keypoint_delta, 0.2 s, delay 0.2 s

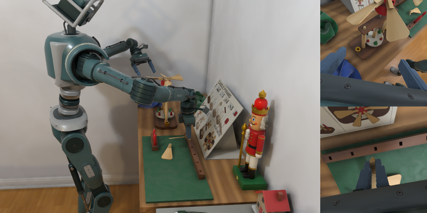R 144 674 1207, 8 100 2, 10 1 -99, 10. L -77 515 1698, 46 74 -50, -73 0 -68, 110. Base. Camera 773, 0 40 92, 100 -1 0

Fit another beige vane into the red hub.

R435467544500500491502500512 L500500500 B500500500
